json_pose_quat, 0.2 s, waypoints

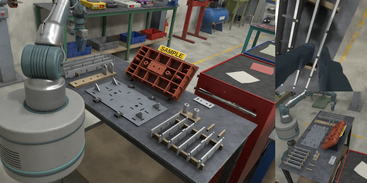R 658 359 110, 0 -1 -100, 22 98 -1, 15. Base. Camera -545 -656 692, 80 36 -49, 47 -88 12
{"arm": {"position": [0.658, 0.359, 0.110], "rotation": [0.002, -0.110, -0.994, 0.005], "gripper": 0.015}, "base": [0.000, 0.000, 0.000]}

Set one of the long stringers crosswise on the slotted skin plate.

{"arm": {"position": [0.661, 0.367, 0.077], "rotation": [0.001, -0.126, -0.992, -0.001]}}
